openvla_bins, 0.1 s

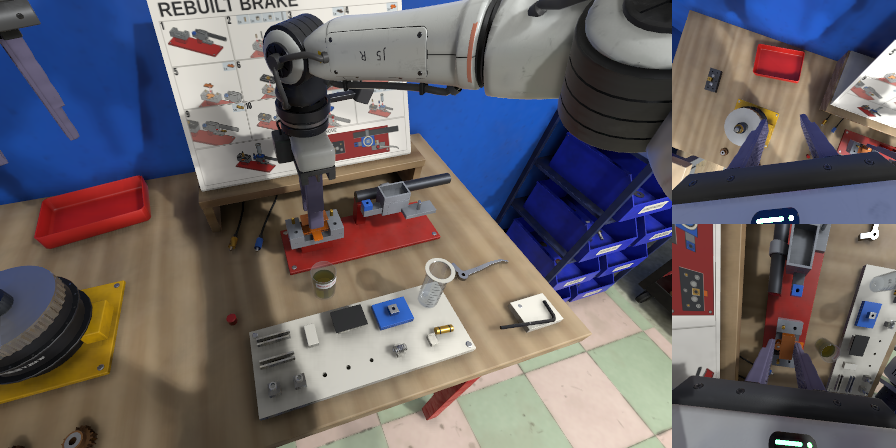R -40 -20 543, 1 67 74, 29 71 -65, 34. L -341 -96 351, -18 51 84, 71 -52 47, 60. Base. Head 0 48. Camera 481, 0 -67 -74

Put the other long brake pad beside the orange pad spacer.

128 128 128 128 128 128 0 128 128 128 128 128 128 119 128 128 128 128 128
